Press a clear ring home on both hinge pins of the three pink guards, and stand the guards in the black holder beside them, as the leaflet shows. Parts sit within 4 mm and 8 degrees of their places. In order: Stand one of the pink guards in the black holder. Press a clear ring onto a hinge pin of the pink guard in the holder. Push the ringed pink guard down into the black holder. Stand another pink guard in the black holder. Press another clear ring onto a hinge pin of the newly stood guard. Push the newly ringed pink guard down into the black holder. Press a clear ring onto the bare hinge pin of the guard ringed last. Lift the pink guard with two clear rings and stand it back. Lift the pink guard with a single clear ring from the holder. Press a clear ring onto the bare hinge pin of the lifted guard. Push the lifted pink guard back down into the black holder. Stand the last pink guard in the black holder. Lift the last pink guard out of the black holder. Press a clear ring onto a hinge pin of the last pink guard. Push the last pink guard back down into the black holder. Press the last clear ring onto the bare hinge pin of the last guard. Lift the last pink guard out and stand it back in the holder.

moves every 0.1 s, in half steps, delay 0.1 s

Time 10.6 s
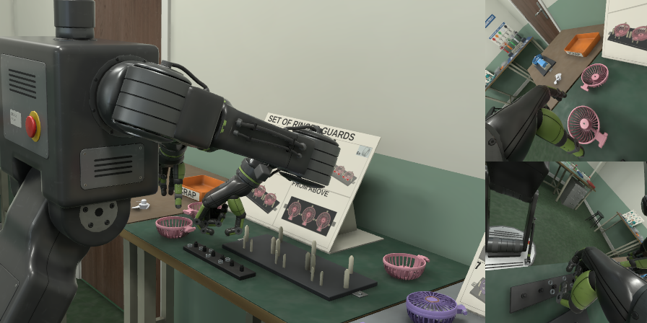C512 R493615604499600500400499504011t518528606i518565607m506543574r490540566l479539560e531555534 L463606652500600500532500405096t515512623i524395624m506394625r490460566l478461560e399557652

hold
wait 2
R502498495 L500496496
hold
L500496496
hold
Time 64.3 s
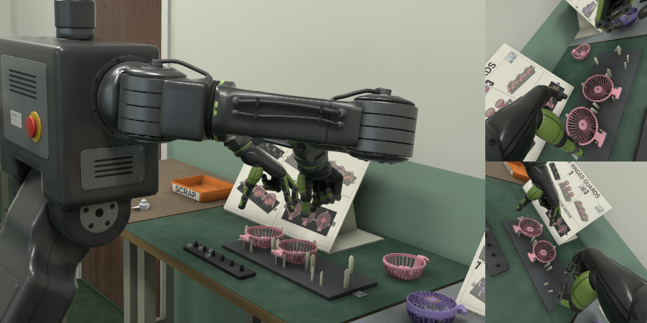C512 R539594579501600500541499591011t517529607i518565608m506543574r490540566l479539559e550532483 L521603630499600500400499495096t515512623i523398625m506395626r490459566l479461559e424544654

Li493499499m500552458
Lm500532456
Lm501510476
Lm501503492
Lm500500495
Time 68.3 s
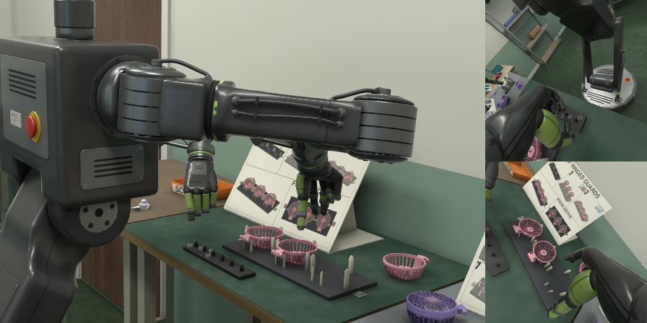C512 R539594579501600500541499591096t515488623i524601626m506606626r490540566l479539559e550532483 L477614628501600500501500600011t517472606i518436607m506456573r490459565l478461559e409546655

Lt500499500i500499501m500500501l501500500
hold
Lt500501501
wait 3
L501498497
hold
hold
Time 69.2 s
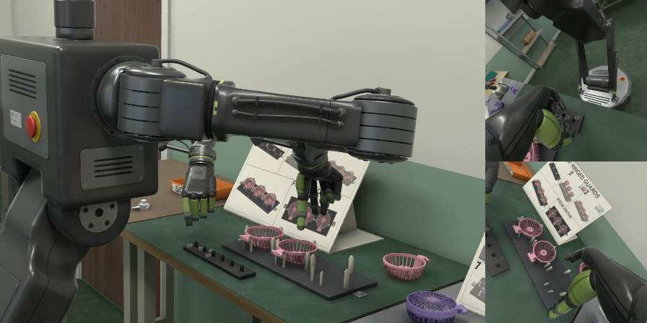C512 R539594579501600500541499591096t515488623i524601626m506606626r490540566l479539559e550532483 L477616628500600500506500600011t517471606i518435608m506456574r490459566l479461560e411548655

hold
L496516493
L496536488
L495544487501500502500
L497540490
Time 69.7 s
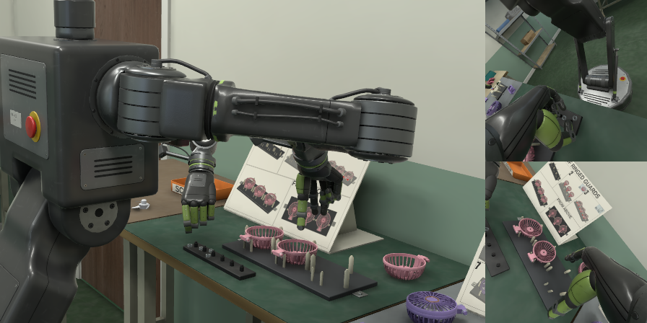C512 R539594579501600500541499591096t515488623i524601626m506606626r490540566l479539559e550532483 L477621627500600500506500600011t517471606i518435608m506456574r490459566l479461560e411549654

L496534493
L498526496
L499514498500498500500
hold
hold
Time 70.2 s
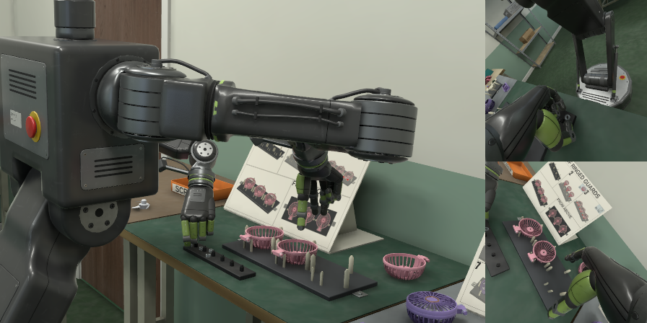C512 R539594579501600500541499591096t515488623i524601626m506606626r490540566l479539559e550532483 L477628626499600500505500600011t517471606i518435608m506456574r490459566l479461560e412554653

hold
L499502498
L499504498499502498500e507498501
L499506498
L500504500
L499504498
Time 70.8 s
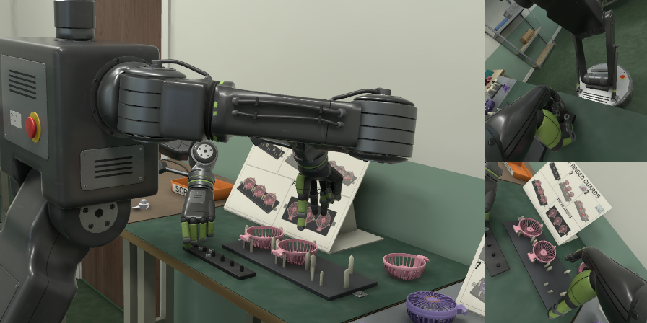C512 R539594579501600500541499591096t515488623i524601626m506606626r490540566l479539559e550532483 L477630626500600500506500600011t517471606i518435608m506456574r490459566l479461560e413553653

L499504498
L499498498
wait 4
Li499500500
hold
L499496498
L499494498
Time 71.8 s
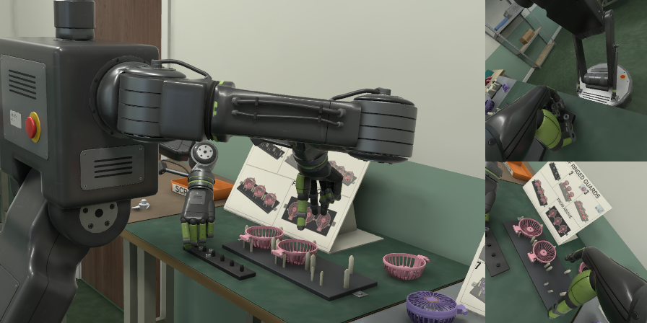C512 R539594579501600500541499591096t515488623i524601626m506606626r490540566l479539559e550532483 L477630625500600500506500600011t517472606i517435608m506456574r490459566l479461560e413554653

hold
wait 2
Lt500495500i501505500
hold
Li501505500
Lt500498500i500505500
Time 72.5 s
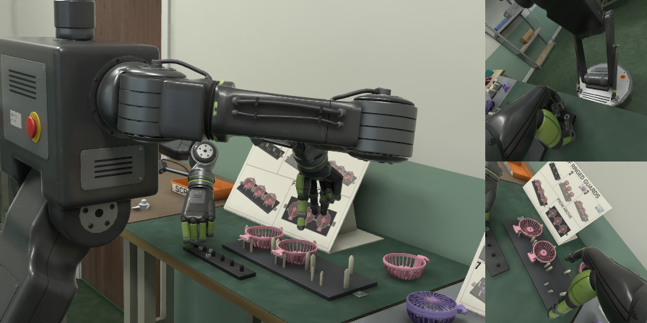C512 R539594579501600500541499591096t515488623i524601626m506606626r490540566l479539559e550532483 L477629625500600500506500600006t517468606i518438608m506456574r490459566l479461560e413553653

Li500505500
Lt500503500i500505500
Lt500504500i501505500
Li501505500
Lt500498500i500501499
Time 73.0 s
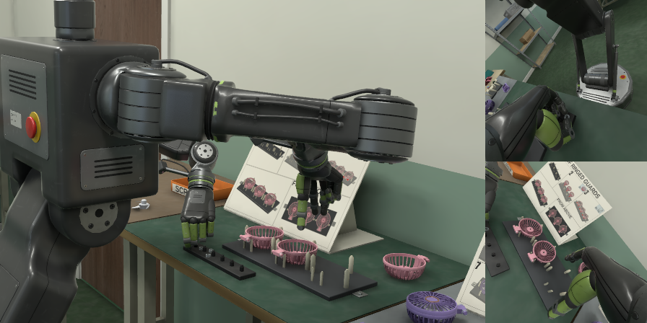C512 R539594579501600500541499591096t515488623i524601626m506606626r490540566l479539559e550532483 L477629625500600500506500600003t517468606i519445608m506457574r490459566l479461560e413553653

Lt500494498i500502497m500500498r500500498l500500498
Lt500495500i500502500m500500501r500501500l499500500
Lt500500499i500503499m500500501
Lt501498499i501506498m500500498r500500499l500500499
Li501506497m500500497r500500497l501499497
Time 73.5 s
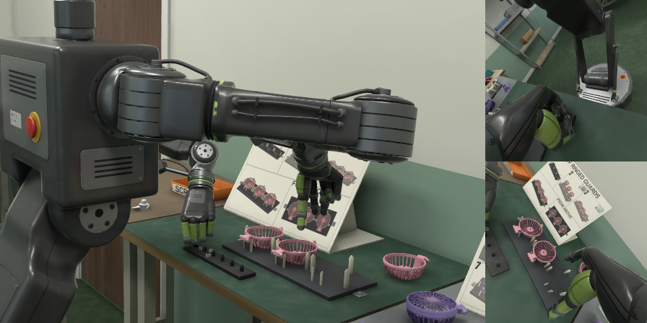C512 R539594579501600500541499591096t515488623i524601626m506606626r490540566l479539559e550532483 L477629625500600500506500600000t517467607i519446608m506457574r490460566l478461559e413553653

Lt500496498i501506497m500500497
Lt500496498i501507496m500500497r500500497l501499497
L497500499m500500497r500500497
Lm500500497l500500498
Lm500500497r500500497l500500498
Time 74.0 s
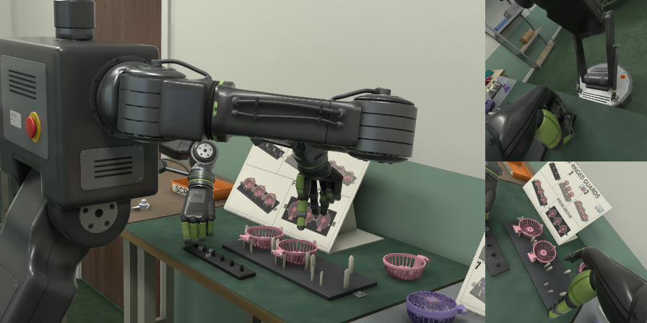C512 R539594579501600500541499591096t515488623i524601626m506606626r490540566l479539559e550532483 L477629626500600500506500600000t518466607i519446609m506456570r490460562l479460556e413553653

R492500511 L499496498
R484502534 L499488498m500500497r500499497l500499498
R476502556 L499474498
R471504573 L498464501t500496497m500500497l500499498
R467506582 L501456502499494503500m500499498r499499499
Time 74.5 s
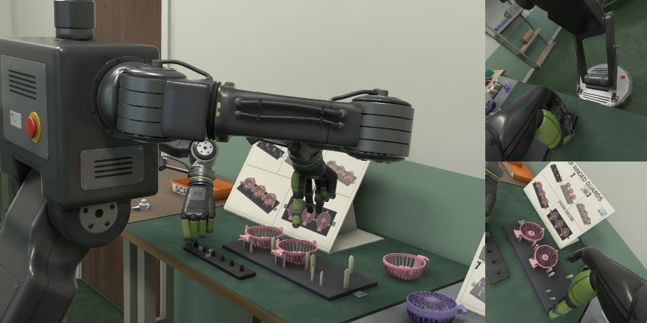C512 R537594584500600500541499591096t515488623i524601626m507606626r490540566l479539559e550533490 L477627625500600500506500600000t518467607i519447609m507456566r491460558l479459553e412552653

R462506586e487504598 L504450500499484507500
R462504586 L512452501498470517500
R463504588 L518462504497454524500m500499499r500498499
R463506588 L523470506496444530500e514486501
R462506586 L526474506496440530500e517484502
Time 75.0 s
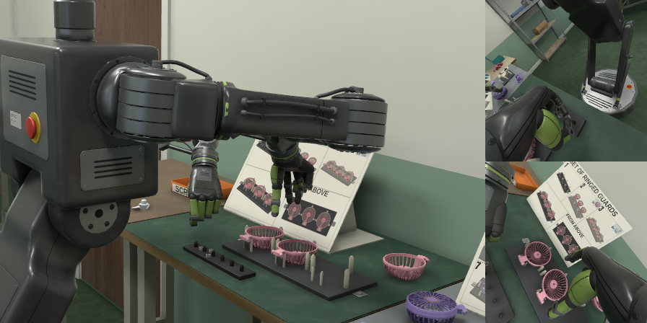C512 R527597610500600500541500591096t515488623i524601626m507606626r490540566l479539559e546536516 L479615626489599497484501599001t518467607i519447609m507455563r490458557l478459551e412548655

R467510577 L527476508497438531500
R472518565 L524476507497438531500
R481524544 L524476507495438532500
R491530521 L524476507494438531500
R497526504500498500500 L523476508491438530500
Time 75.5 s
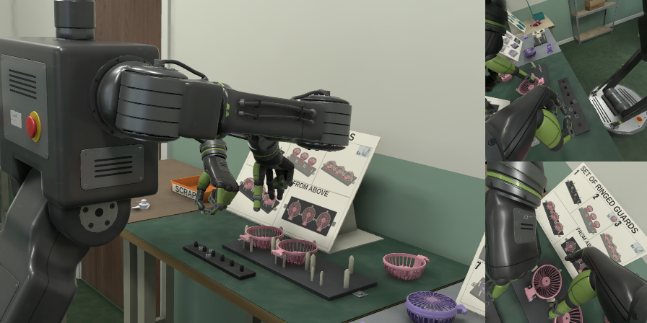C512 R518601629500600500541500591096t515488623i524601626m507606626r490540566l479539559e536540535 L485609629466592479434493574001t518467607i519447609m507455562r490457556l478459551e415545655

R501512497 L521476509488438532500e504488503
L521478509485438531500e504490503
L521478509484440529500e496490502
L516480509481440528500e495490503
L517478511481438528500
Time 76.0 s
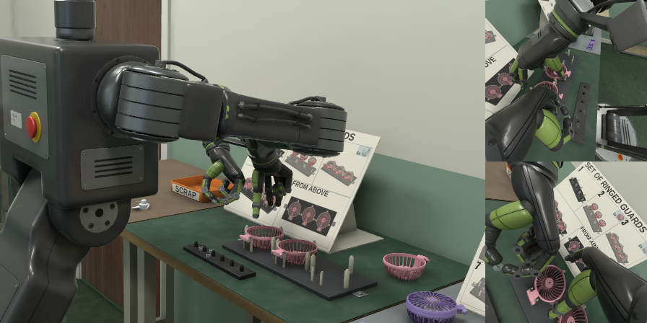C512 R518605630500600500541500591096t515488623i524601626m507606626r490540566l479539559e535542536 L491602630463576447408475529001t518467607i519447609m507455562r490457556l478459551e414542656

L518478508482438530500
L517478507482440530500
L515478508479442529500
L515478508474442528500
L515480506471442527500
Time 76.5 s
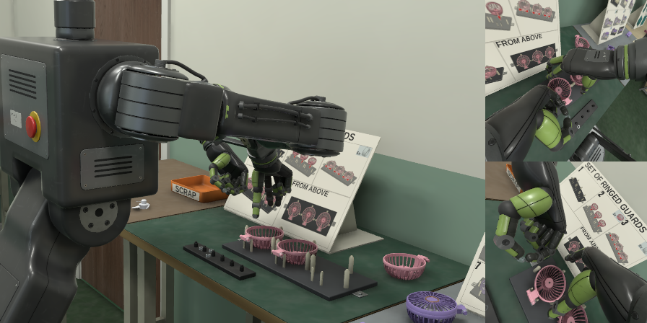C512 R518605630500600500541500591096t515488623i524601626m507606626r490540566l479539559e535542536 L496597632480558421412453488001t518467607i519447609m507455562r490457556l478459551e410539657

L514480504470442525500e486486503
L512478505470442525500
L514478504470442525500
L513480502470444525500
L513478502472448524500
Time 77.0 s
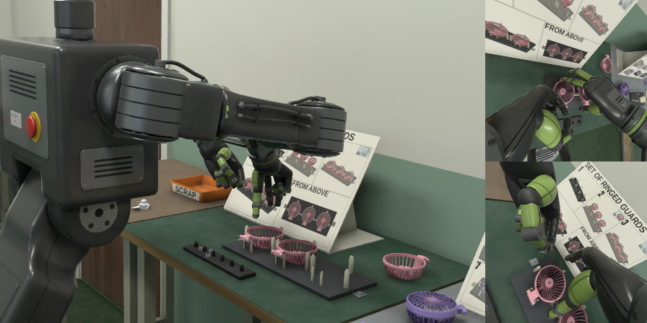C512 R518605630500600500541500591096t515488623i524601626m507606626r490540566l479539559e535542535 L502590634521531407445425463001t518467607i519447609m507455562r490457556l478459551e405535657

L510482501476456520500
L509484500481464515500
L505490497488476511500
hold
L499498498498498501500
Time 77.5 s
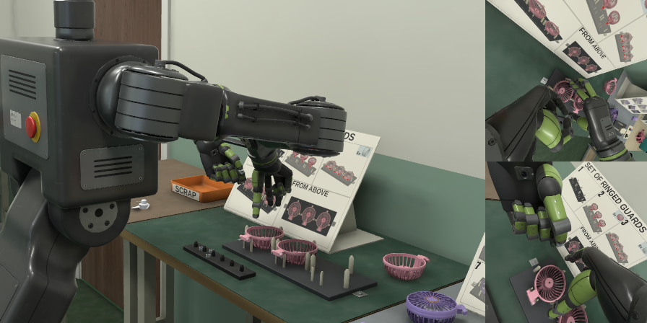C512 R518605630500600500541500591096t515488623i524601626m507606626r490540566l479539559e535542535 L505586635549519415472411464001t518467607i519447609m507455562r490457556l478459551e401532658

L499498498
hold
hold
hold
L499498494
hold
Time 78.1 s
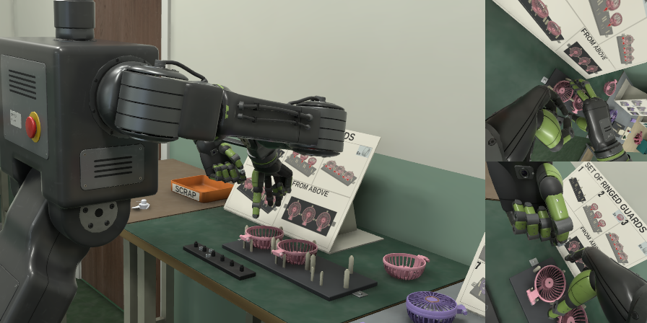C512 R518605630500600500541500591096t515488623i524601626m507606626r490540566l479539559e535542536 L506586635551518416474410465001t518467607i519447609m507455562r490457556l478459551e401532658

L500498496
hold
Lt499496497i502508495
R500500496
R497520499501504502500
R495542503501506502500e486520512
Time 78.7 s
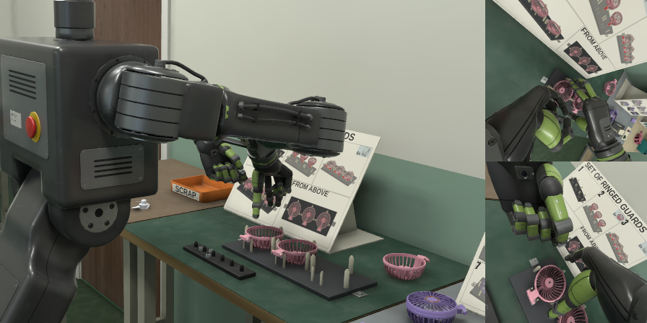C512 R518605630500600500541500591096t515488623i524601626m507606626r490540566l479539559e535542535 L506586635551518416474410465001t517466607i520447609m507455562r490457556l478459551e401532658

R495552503500504500500
R498550501502504499500
R496544497
R498532496
R501516497
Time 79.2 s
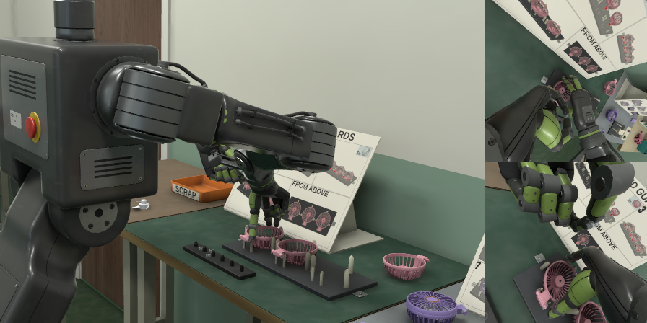C512 R517619631500600500544500590096t515488623i524601626m507606626r490540566l479539559e531549537 L506586635551518416474410465001t517466607i521447609m507455562r490457556l478459551e401532658

hold
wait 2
Rt500505502i500498500m500495500
Ri500498500
Ri500499499
Rt499505500i500506498m500496500
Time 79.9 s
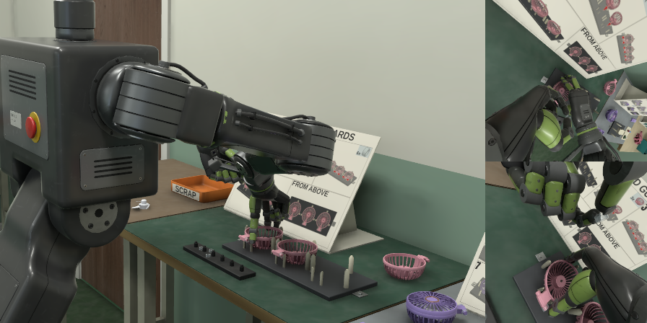C512 R517620631500600500544500590094t516491624i524597627m506602626r490540566l479539559e531551537 L506586635551518416474410465001t517466607i521447609m507455562r490457556l478459551e401532658

Rt499500500i500507498m500496500
Rm500496500
Rm500495500
Rm500495500
Rm500495500
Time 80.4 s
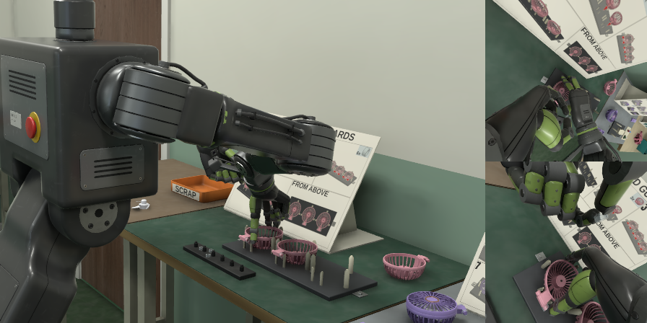C512 R517620631500600500544500590093t515492624i523602626m506597625r490540566l479539559e531551537 L506586635551518416474410465001t517466607i521447609m507455562r490457556l478459551e401532658

Rt501507502i500498501m500498500
Rt501521503i500491502m500491499r500500498l500500498
Rt501535503i499484504m500484499r500500497l501500497
Rt502538501i499484503m500481498
R499498498500500500500i499486502m499477497r500500497l501501497
Rr500500497
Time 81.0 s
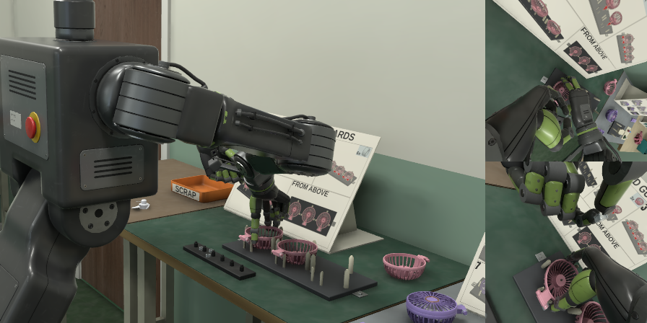C512 R517620631500600500544500590084t514497625i523597627m506596625r490540563l479539557e531551537 L506586635551518416474410465001t517466607i521447609m507455562r490457556l478459551e401532658

Rl500500498
Rm500478498r500500497l500500498 Lt501496497
R499484498
R499460498r500501497l500501498
R501436497
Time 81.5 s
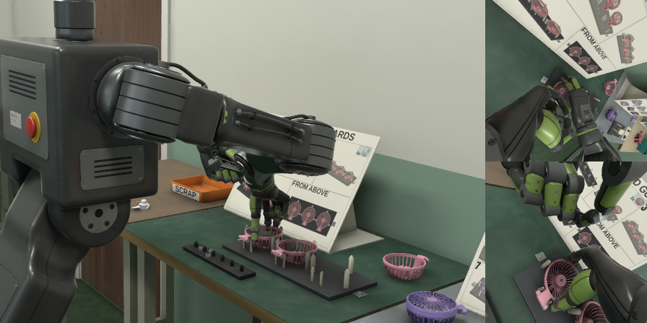C512 R517620631500600500544500590083t514497625i523596627m506595625r490540560l479540554e531550537 L506586635551518416474410465001t518467607i521447609m507455562r490457556l478459551e401532658

R505420493502500499500e518454495
R517420482505502497500t500535500r500501498l500501499e526452481
R536430469509504495500
R551444456513504495500 L509498488
R564450445517506493500r500502499l500501499 L527496474e528494501
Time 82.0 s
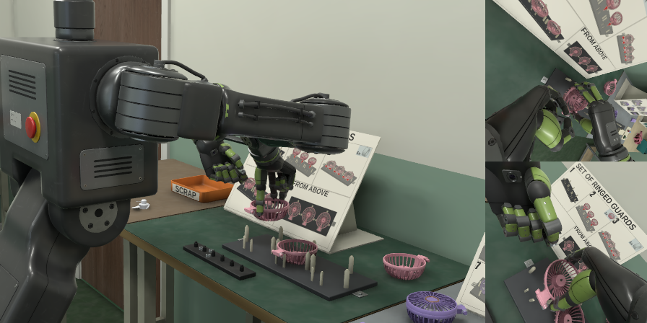C512 R521601628502600504545496589083t515497626i523596627m506595625r490542557l478541552e537540532 L506586635551518416474410465001t518467607i521447608m507455562r490457556l478459551e401532658

R568456441519506492500 L546498459e546492500
R569456442520506491500 L558498448e558496498
R566460446519506492500t499534500 L563500443e568500495
R561462449517506493500 L566500442e575496491
R551468456515506494500 L561502440
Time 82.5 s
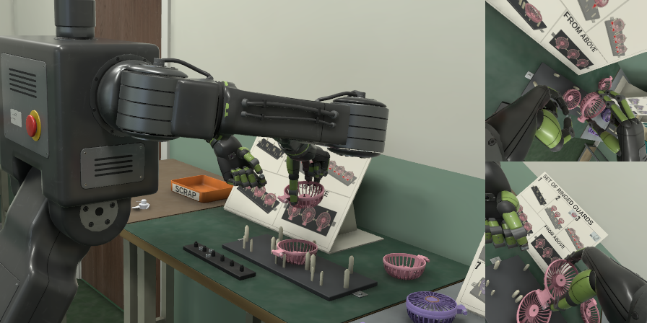C512 R538590616509598519549479585083t515497626i523596627m506595625r490543556l478542551e547537510 L516586626550518416474410465001t518467607i521447608m507455562r490457556l478459551e414531657

R540472465511504494500 L552504440
R525482475507502496500 L541506446
L528506455
L516504471
hold
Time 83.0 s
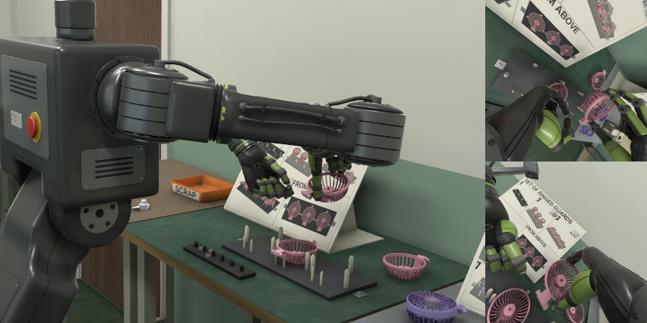C512 R550583607514595529551468580083t514497625i523596627m506595625r490543556l478542551e549537498 L532588610550519416474410465001t518467607i521447608m507455562r490457556l478459551e429530654

L498498496
hold
hold
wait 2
L498498501
hold
